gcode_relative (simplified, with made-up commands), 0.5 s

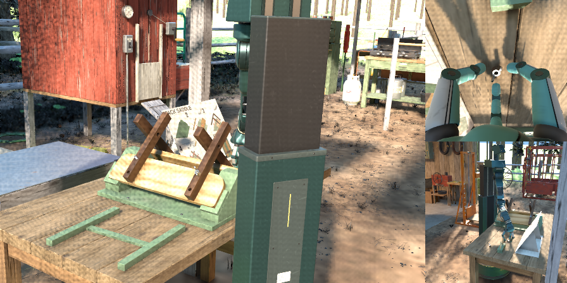R 571 -246 8, 0 0 -100, -100 0 0, 46, tips 0 -31 153, 27 16 152, -26 15 152. Base. Camera -1286 780 641, 88 -42 -25, -42 -91 4

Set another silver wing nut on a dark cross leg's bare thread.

G91 G1 X-0.4 Y0.0 Z-6.5 A0.0 B0.0 C0.0 S33.7
M100 (thumb) 0.0 9.1 0.0
M100 (index) -7.9 -4.6 -0.2
M100 (middle) 6.7 -3.9 -0.1
